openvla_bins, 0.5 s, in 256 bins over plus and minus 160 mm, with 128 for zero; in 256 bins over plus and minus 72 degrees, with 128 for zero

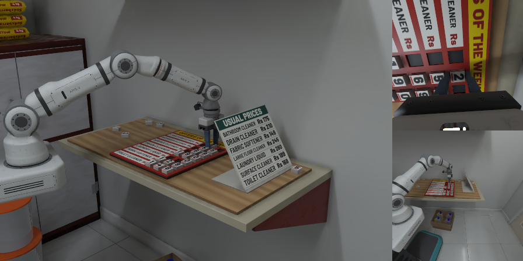R 66 56 1742, 2 95 31, 69 -24 68, 39. Base. Camera 1501, -1 -95 -31

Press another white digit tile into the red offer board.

117 96 132 128 132 129 108 128 128 128
